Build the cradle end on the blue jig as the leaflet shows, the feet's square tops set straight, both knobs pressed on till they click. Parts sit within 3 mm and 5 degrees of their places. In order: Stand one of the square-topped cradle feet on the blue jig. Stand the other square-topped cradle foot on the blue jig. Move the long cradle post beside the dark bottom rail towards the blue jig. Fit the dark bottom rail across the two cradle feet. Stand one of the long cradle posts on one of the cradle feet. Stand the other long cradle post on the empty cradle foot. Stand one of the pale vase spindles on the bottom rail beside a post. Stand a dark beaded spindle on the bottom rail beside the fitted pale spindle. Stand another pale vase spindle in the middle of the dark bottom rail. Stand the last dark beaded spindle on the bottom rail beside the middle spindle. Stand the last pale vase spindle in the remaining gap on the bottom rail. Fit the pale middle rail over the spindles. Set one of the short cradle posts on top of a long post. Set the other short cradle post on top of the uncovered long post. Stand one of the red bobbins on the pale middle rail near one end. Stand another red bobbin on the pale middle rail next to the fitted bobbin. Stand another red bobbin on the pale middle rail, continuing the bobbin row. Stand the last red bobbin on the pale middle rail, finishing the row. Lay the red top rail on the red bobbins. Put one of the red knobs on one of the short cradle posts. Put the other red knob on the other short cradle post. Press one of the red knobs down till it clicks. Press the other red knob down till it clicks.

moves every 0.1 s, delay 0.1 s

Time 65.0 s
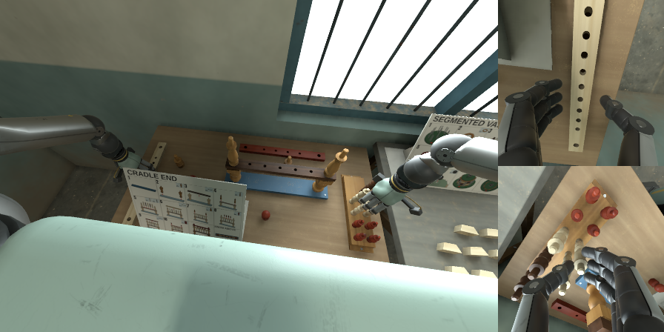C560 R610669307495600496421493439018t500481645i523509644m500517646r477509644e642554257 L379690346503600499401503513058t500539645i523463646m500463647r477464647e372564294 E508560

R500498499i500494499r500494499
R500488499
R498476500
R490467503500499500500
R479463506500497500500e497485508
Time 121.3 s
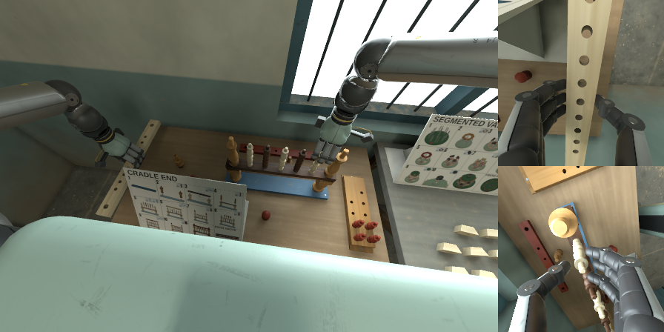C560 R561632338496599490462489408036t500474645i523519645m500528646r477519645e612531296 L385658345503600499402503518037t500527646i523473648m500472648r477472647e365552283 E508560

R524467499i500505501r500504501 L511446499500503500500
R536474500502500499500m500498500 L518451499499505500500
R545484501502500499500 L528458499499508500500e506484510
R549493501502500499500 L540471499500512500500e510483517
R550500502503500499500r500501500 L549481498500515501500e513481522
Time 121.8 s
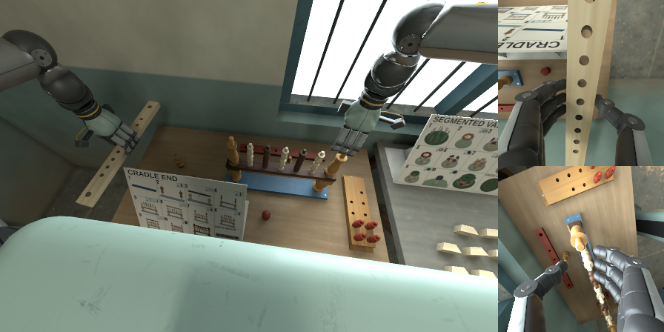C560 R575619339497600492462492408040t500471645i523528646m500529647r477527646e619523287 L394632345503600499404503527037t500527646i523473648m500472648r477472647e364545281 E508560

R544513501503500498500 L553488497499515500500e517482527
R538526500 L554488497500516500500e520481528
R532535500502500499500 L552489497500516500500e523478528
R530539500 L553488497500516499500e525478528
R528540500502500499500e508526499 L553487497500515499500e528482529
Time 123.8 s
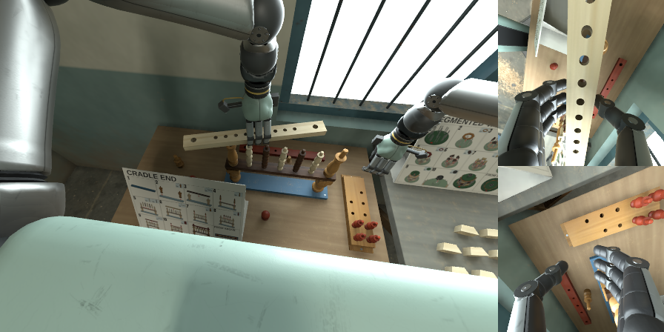C560 R615655340500600499462499408040t500471645i523528646m500528646r477528646e630545278 L506614343499600497489503599037t500527646i523473648m500473648r477472647e440516324 E508560

L545498497500514499500
L537502497501512499500
L522509498501507500500
L509514499500503500500
L501509500500501499500
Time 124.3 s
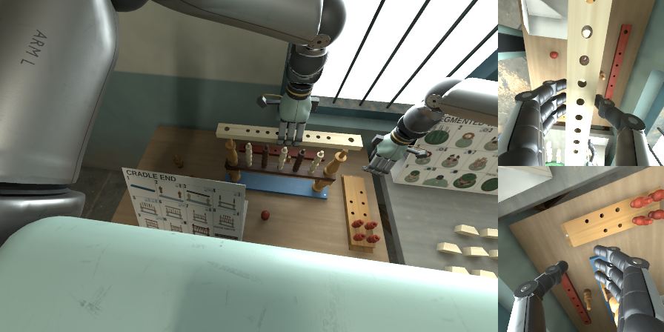C560 R615654340500600499462499408040t500471645i523528646m500528646r477528646e630545278 L528615343499600497512503599037t500527646i523473648m500472648r477472647e461518323 E508560

L498502499
hold
hold
R499499498501500500500
R499499499
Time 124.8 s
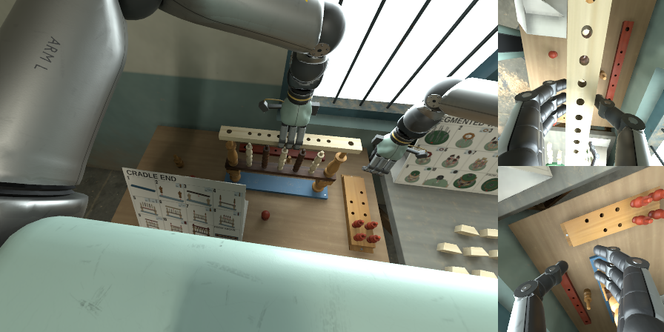C560 R615654340500600499462499408040t500471645i523528646m500528646r477528646e630545278 L529618343499600497513503599037t500527646i523473648m500472648r477472647e462519323 E508560

hold
hold
hold
L497502498500500501500
L496505497
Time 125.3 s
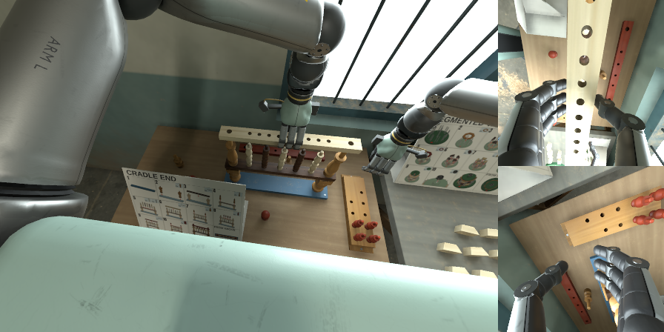C560 R615654340500600500462500408040t500471645i523528646m500528646r477528646e630545278 L528618343499600497513503599037t500527646i523473648m500472648r477472647e462519323 E508560

L497506497
L498506498
L499508499
L499508499
L499505499
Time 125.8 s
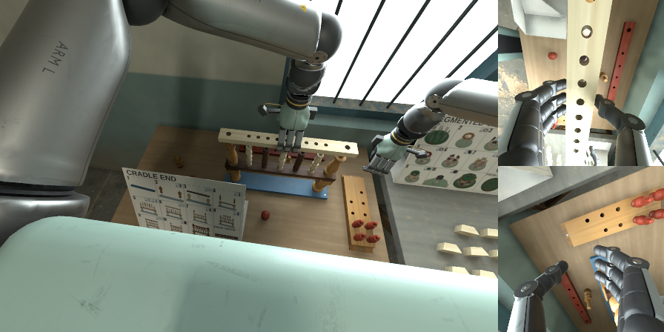C560 R615654340500600500462500408040t500471645i523528646m500528646r477528646e630545278 L528622342498600497513504599037t500527646i523473648m500473648r477472647e463522324 E508560

L498500499501500500500
hold
hold
hold
hold
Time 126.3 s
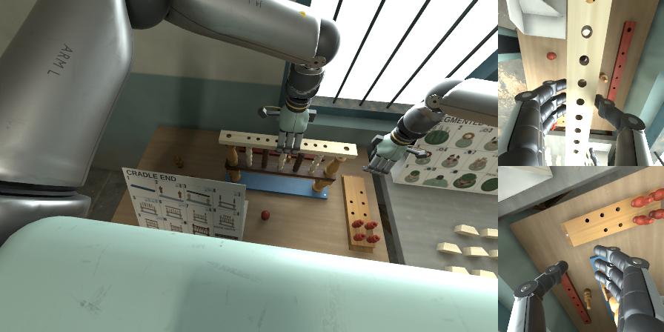C560 R615654340500600500462500408040t500471645i523528646m500528646r477528646e630545278 L528623342498600497513503599037t500527646i523473648m500473648r477472647e463522324 E508560

L499503499
L500507499499500500500
L500508498
L499507499
L499504499
hold
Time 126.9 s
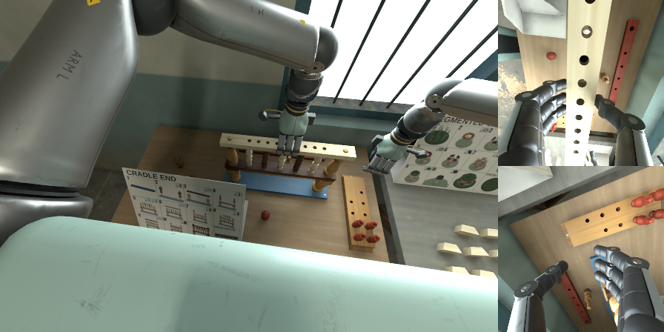C560 R615654340500600500462500408040t500471645i523528646m500528646r477528646e630545278 L528627342498600496513504599037t500527646i523473648m500472648r477472647e464525325 E508560

hold
L499504498
L498508498500500499500
L498506498
hold
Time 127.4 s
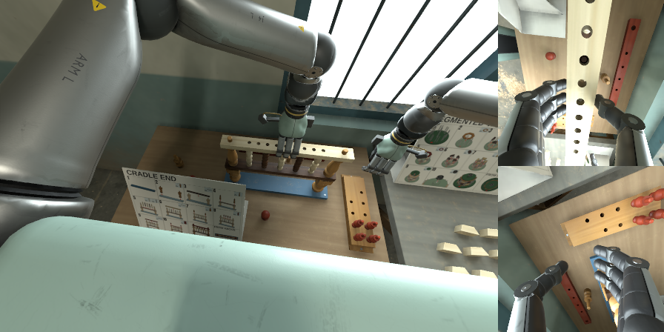C560 R615654340500600500462500408040t500471645i523528646m500528646r477528646e630545278 L528630342498600496513504599037t500527646i523473648m500473648r477472647e464527325 E508560

L499500499
hold
R499499500t500498500i500502500m500502500r500502500 L499501499t500498499i500504499m500504499r500504499
R495501509t500494500i500505500m500505500r500505500 L499500499t500499500i500501500m500501500r500501500
R489504520t500493500i500507500m500507500r500507500 Lt500499500i500499500m500499500r500499500
R482507529499500500500 Lt500499500
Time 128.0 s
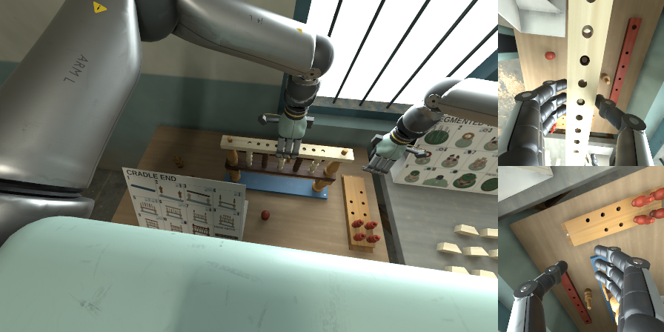C560 R614655342500600500462500408042t500469645i523529646m500530647r477530647e629545280 L528630342499600496513504599038t500529646i523473647m500473647r477473647e464527326 E508560

R476509535 Lt500499500i500499500m500499500r500499500
R469510534 Lt500501500i500499500m500499500r500499500
R463510529500500500500 L498497499t500503500i500497500m500497500r500497500
R458510522 L497487498t500507499i500493499m500493499r500493499e501490497
R454510515500500500500 L494477499t500510499i500492499m500492499r500492499
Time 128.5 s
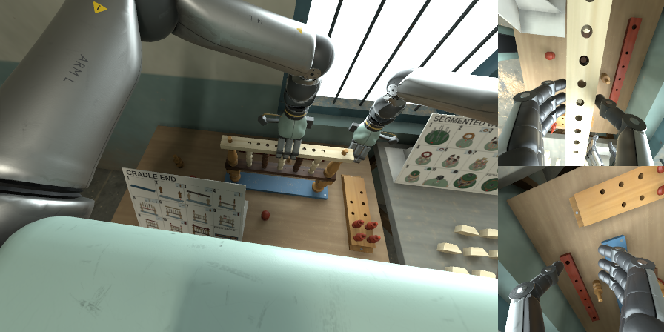C560 R600660359500600498462498408053t500464645i523535646m500535646r477535646e614551296 L528630342499600496513504599042t500530646i523470648m500470648r477470648e464527325 E508560

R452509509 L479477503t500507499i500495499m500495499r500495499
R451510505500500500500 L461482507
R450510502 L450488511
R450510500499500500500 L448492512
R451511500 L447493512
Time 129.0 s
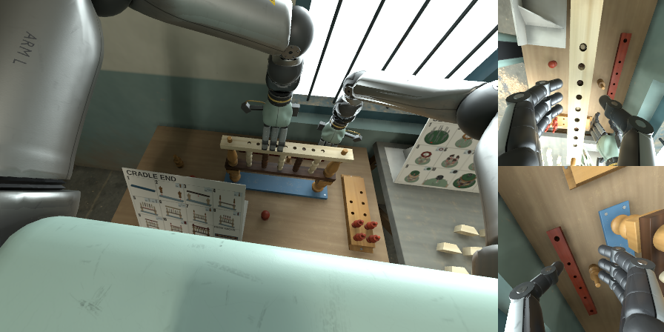C560 R575666365500600498462498408053t500464645i523535646m500535646r477535646e599557306 L514621345499600496513504599057t500538645i523464647m500464647r477464646e450519325 E508560

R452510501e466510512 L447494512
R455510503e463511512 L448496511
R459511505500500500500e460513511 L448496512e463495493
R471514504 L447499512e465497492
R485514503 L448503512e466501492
